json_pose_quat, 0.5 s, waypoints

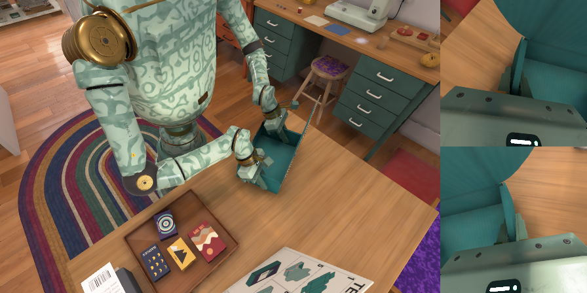R 454 -101 28, 55 3 -83, 4 -100 -1, 9. L 445 129 30, 58 3 -81, 6 -100 1, 13. Base. Camera 524 -514 746, -31 52 -79, 86 51 0
{"right": {"position": [0.454, -0.101, 0.028], "rotation": [0.009, -0.957, -0.019, -0.290], "gripper": 0.009}, "left": {"position": [0.445, 0.129, 0.030], "rotation": [0.006, -0.951, -0.030, -0.307], "gripper": 0.013}, "base": [0.000, 0.000, 0.000]}

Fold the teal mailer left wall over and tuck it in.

{"right": {"rotation": [0.010, -0.955, -0.019, -0.295], "gripper": 0.004}, "left": {"position": [0.444, 0.129, 0.029], "rotation": [0.010, -0.950, -0.029, -0.310], "gripper": 0.000}}
